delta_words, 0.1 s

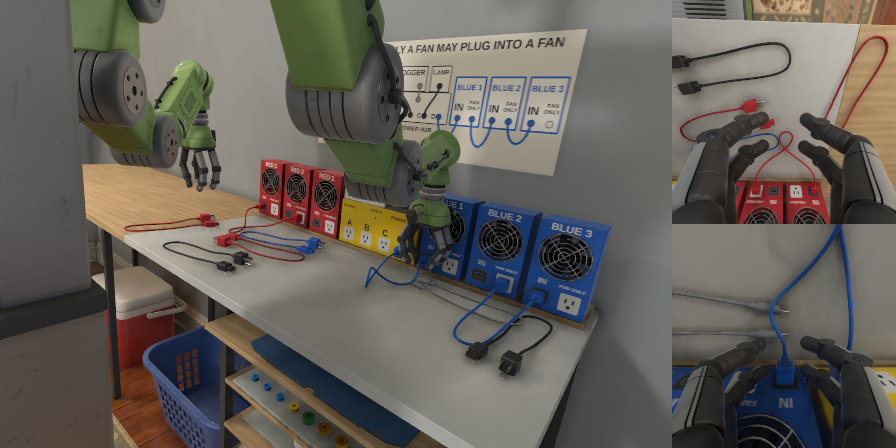R 231 295 855, 3 100 5, -78 -1 63, 36, tips 19 -26 146, 18 26 146, -18 26 147, -18 -26 146. L -339 188 1006, 5 100 7, -76 0 65, 34, tips 18 25 147, 18 -25 147, -18 -25 147, -18 25 147. Base. Camera 344, 2 26 97, 100 -9 0

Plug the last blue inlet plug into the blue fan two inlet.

R left 2 up 6 near 2 close 2t500501500i500499500m500499500r500501500 L right 0 tipaway 0 open 1t500500501i500500500m500500500r500500500 B500500500
